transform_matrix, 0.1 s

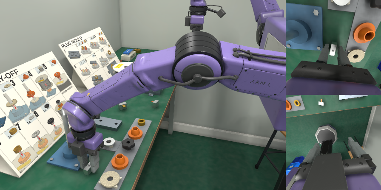R 361 -224 292, 0 0 -100, 0 -100 0, 94. L 642 256 27, 0 0 -100, -99 17 0, 31. Base. Camera 360 714 553, 20 -86 -48, -97 -23 -1
right matrix: 1.000 0.002 0.001 0.361 0.002 -1.000 0.001 -0.224 0.001 -0.001 -1.000 0.292; gripper: 0.094
left matrix: -0.169 -0.986 0.000 0.642 -0.986 0.169 0.002 0.256 -0.002 0.000 -1.000 0.027; gripper: 0.031
base: 0.000 0.000 0.000

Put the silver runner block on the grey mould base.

right matrix: 1.000 0.002 0.001 0.360 0.002 -1.000 0.001 -0.224 0.001 -0.001 -1.000 0.292
left matrix: -0.169 -0.986 0.001 0.643 -0.986 0.169 0.002 0.255 -0.002 -0.001 -1.000 0.026; gripper: 0.000
